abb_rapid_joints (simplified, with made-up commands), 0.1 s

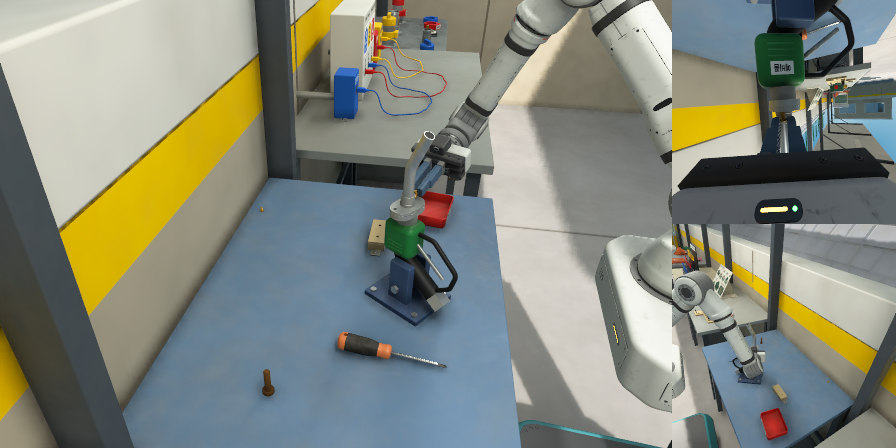R joints 37 40 113 69 81 25, 526 -92 242, 35 89 -29, -93 36 -1, 10. Torso joints 511. Base. Camera 448 816 744, 22 -81 -55, -97 -26 0
MoveAbsJ [36.7,40.3,113.4,68.7,81.4,24.9], v10, fine, tool0;
g_MoveTo 9.9;
Set_torso [511.3];
Set_base [0.0,0.0,0.0];

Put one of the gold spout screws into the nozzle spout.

MoveAbsJ [36.7,40.0,113.5,68.6,81.2,25.1], v20, fine, tool0;
g_MoveTo 7.1;
